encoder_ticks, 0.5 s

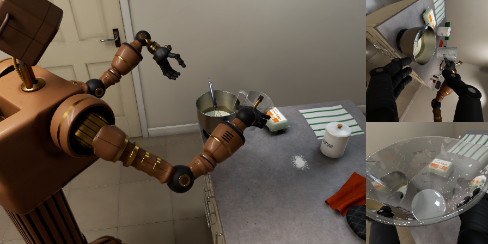R joints 28 44 80 67 -60 80, 724 -487 245, 78 27 -56, 13 -95 -28, 106, tips 0 -62 146, 23 70 147, 0 63 147, -23 59 147. L joints 56 -13 63 44 -94 123, 720 -74 334, 14 -82 -56, 10 -55 83, 64, tips 0 42 145, 23 -40 147, 0 -40 146, -23 -40 147. Torso joints 894. Camera -360 -1019 1193, 58 51 -64, 62 -78 -5
2363,2548,2953,2807,1368,2959,106,0,-62,146,23,70,147,0,63,147,-23,59,147,2681,1902,2769,2554,978,3448,64,0,42,145,23,-40,147,0,-40,146,-23,-40,147,894

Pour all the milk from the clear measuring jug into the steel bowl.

2344,2479,2808,2648,1590,2885,92,0,-31,146,23,64,149,0,45,150,-23,37,148,2680,1901,2771,2554,977,3448,64,0,42,145,23,-41,147,0,-40,147,-23,-40,147,894
